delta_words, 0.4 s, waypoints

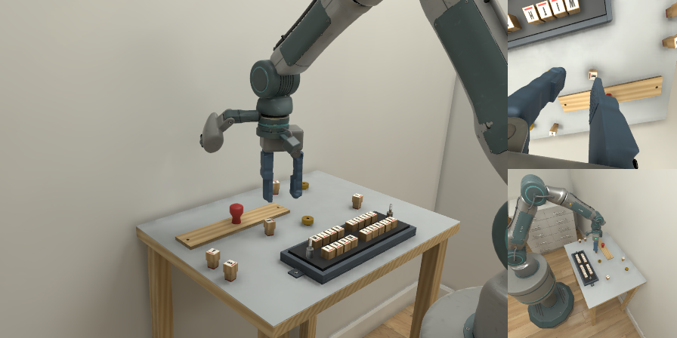R 45 398 952, 0 100 -1, -98 0 -20, 44. Camera 494, 1 34 94, 100 -2 0

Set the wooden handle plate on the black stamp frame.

R left 92 down 17 away 27 ccw 30
